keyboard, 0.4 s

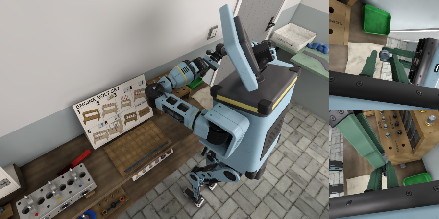R 295 799 1000, -58 71 -40, -62 -7 78, 11. L 280 777 980, 24 75 61, 66 -59 47, 30. Base. Camera 1002, 5 76 65, 100 -7 0

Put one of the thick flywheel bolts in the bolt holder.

R> x11 L> x30
